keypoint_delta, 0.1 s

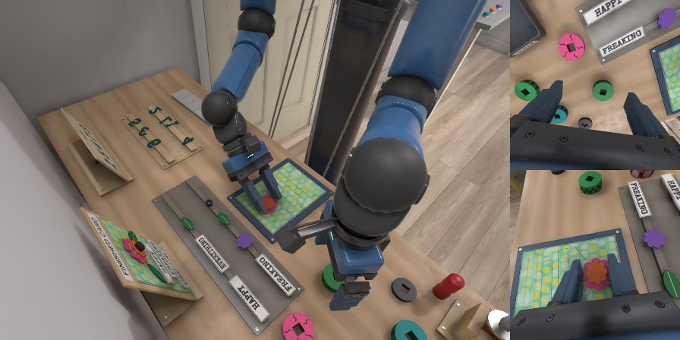R 42 524 383, 48 69 -54, -75 1 -66, 39. L 132 437 188, 0 100 -1, -6 0 100, 94. Camera 556, 2 74 67, 100 -3 0

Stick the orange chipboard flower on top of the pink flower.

R500492500471500474529500525
